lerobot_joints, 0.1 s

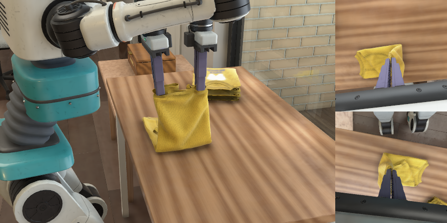R joints 105 32 -99 133 -86 83 -68, 307 -98 182, 9 -2 -100, 21 98 0, 4. L joints 104 -11 -103 70 -71 80 66, 425 -124 182, 0 -1 -100, -21 -98 1, 5. Torso joints 311. Base. Camera -185 -1094 638, 42 80 -43, 89 -46 0
{"right_j1.pos": 105.1, "right_j2.pos": 32.1, "right_j3.pos": -98.6, "right_j4.pos": 133.4, "right_j5.pos": -85.7, "right_j6.pos": 83.0, "right_j7.pos": -67.7, "right_grip.pos": 3, "left_j1.pos": 104.3, "left_j2.pos": -10.8, "left_j3.pos": -103.2, "left_j4.pos": 70.2, "left_j5.pos": -71.3, "left_j6.pos": 79.8, "left_j7.pos": 65.9, "left_grip.pos": 4, "t1.pos": 310.9, "forward.pos": 0.0, "left.pos": 0.0, "turn_left.pos": 0.0}

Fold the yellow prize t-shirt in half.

{"right_j1.pos": 105.1, "right_j2.pos": 32.4, "right_j3.pos": -98.6, "right_j4.pos": 133.6, "right_j5.pos": -85.7, "right_j6.pos": 83.1, "right_j7.pos": -67.3, "right_grip.pos": 0, "left_j1.pos": 104.2, "left_j2.pos": -11.4, "left_j3.pos": -103.1, "left_j4.pos": 69.6, "left_j5.pos": -71.3, "left_j6.pos": 79.9, "left_j7.pos": 65.5, "left_grip.pos": 5, "t1.pos": 310.9, "forward.pos": 0.0, "left.pos": 0.0, "turn_left.pos": 0.2}
